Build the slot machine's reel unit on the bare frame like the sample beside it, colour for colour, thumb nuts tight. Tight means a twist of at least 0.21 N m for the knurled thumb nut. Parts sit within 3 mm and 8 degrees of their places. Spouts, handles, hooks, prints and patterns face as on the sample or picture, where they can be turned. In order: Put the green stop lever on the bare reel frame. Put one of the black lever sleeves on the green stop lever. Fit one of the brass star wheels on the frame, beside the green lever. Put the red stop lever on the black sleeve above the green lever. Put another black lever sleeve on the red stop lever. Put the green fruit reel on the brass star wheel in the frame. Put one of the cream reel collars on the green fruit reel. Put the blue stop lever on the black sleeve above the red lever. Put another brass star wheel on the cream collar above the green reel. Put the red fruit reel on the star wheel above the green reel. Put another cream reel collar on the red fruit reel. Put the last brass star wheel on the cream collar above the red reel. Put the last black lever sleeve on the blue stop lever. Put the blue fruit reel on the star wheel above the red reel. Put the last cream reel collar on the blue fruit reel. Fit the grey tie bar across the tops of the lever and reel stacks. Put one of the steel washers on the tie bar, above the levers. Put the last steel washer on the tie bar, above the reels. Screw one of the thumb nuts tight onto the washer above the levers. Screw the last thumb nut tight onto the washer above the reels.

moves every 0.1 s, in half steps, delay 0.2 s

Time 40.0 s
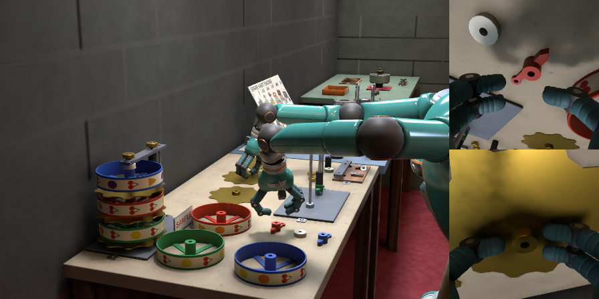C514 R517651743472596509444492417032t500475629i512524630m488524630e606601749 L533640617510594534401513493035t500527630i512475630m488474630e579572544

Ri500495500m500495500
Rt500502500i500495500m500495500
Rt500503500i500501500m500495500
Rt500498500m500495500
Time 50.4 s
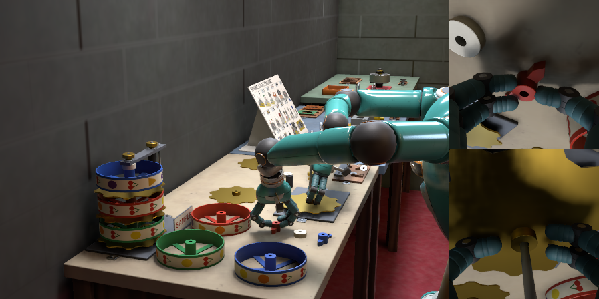C514 R560646659471595494495492400041t500470629i512527630m488528630e598586734 L532649619510594533401514493015t500519630i512485631m488487631e576575546

hold
Li500510495m500508495
R503494500 L500496500
R510474500 L500472507m500509495
R525456497500502500500 L498444518498498501500t500488493
R558456496500504500500 L497420531498496501500
R587464498502506499500 L496406542t500487492i500511494m500510494
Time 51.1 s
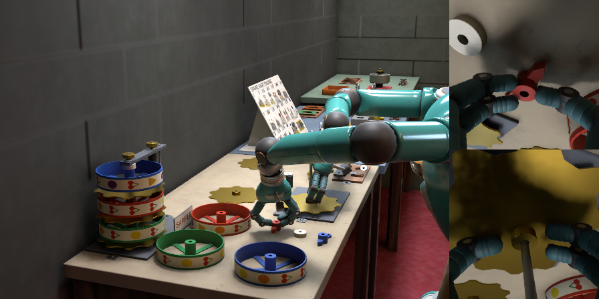C514 R561642659471595494495492400040t500471629i512527630m488528630e599583734 L532645620510594533401514493015t500519630i512486631m488487631e576574547

R594464512502510499500 L496400547500498500500t500486492i500512494
R587464534503512498500e512468531 L497402548500496500500
R567466563503510498500e524468554 L502406555
R544468587503510498500 L509410562499496498500m500511493
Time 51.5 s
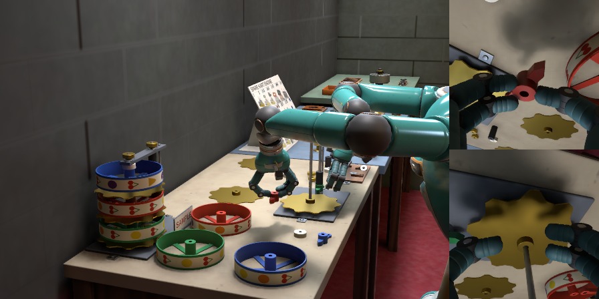C514 R579634661470595496489493401040t500471629i512527630m488528630e600578738 L531625629509594533401513490015t500519630i512485631m488487631e572570552

R527470601502510496500 L515416570499496498500
R517472603502508496500 L520424574500496500500
R512474604502508499500 L525428578500496500500e477470558
R510474605502508499500 L532434580e479466564
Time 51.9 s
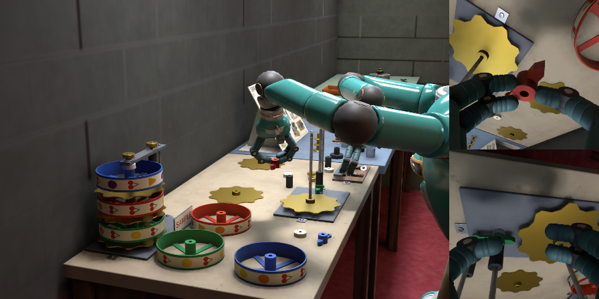C514 R588627679471596500482494402040t500471629i512528630m488528630e610574756 L533606643509594533402514487015t500519630i512485631m488487631e566565562

R509474606503508498500 L534438583500496500500
R508474605503510498500 L535442585500496500500
R509476604503510498500e594480564 L540446584
R509474604502508499500 L547450584500496500500
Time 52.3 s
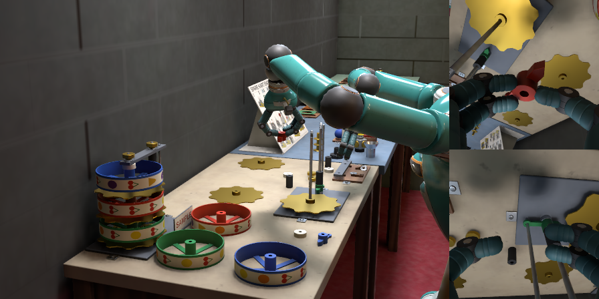C514 R590622699472596502477495403040t500471629i512528630m488528630e622572770 L539594658508594533402513485015t500519630i512485631m488487631e563560573

R509472604502508499500 L561458579500496500500
R508476605503508498500 L572470571500496500500
R500480605503510498500 L583488559500496500500
R490486605503510498500 L588502545499496498500
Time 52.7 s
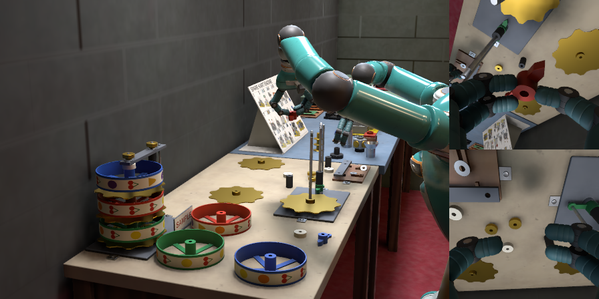C514 R592616721473596505471497404040t500471629i512528630m488528630e644569783 L549583676507594532403513482015t500519630i512485631m488487631e561553588

R469496598503510498500 L575512530
R452508585504510499500 L556512517500498500500
R447518557503508500500 L527508508
R455518529502506499500
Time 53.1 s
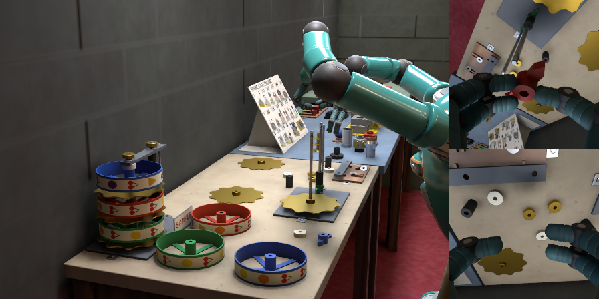C514 R588613746476597508463499407040t500471629i512527630m488528630e658569788 L568583687506595532403513479015t500519630i512485631m488487631e562549597

R474512511e483502497
L499500498
hold
hold
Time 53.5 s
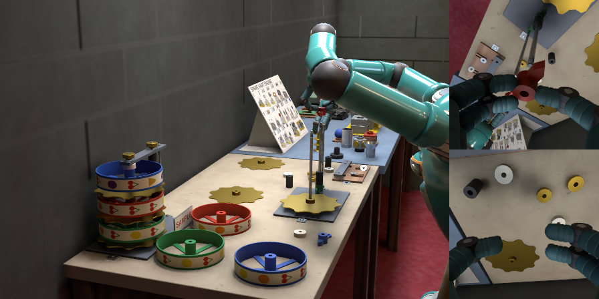C514 R581616752477597510460500408040t500471629i512528630m488528630e655570788 L570584688506595532403513479015t500519630i512485631m488487631e562549597

L500500500
L500504500500502500500
L500510500500504500500
L500512500499506498500
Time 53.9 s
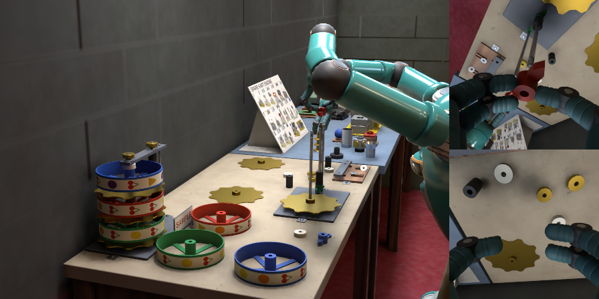C514 R581616752477597510460500408040t500471629i512528630m488528630e655570788 L571584688506595532403513479015t500519630i512485631m488487631e562549597

L499510498499506498500
L499510498500506500500
L500510500500504500500
L500510500500504500500
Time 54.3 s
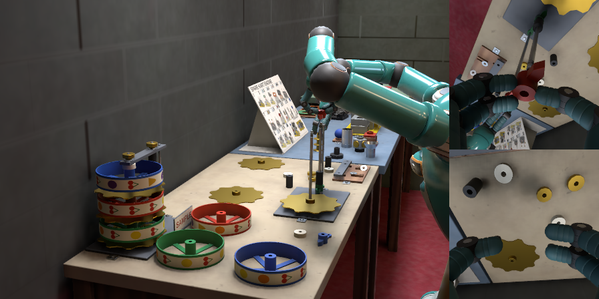C514 R581616752477597510460500408040t500471629i512528630m488528630e655570788 L570586688508595531403514483015t500519630i512485631m488487631e561551597

L500512500
L500512500
L500510500
L500510500
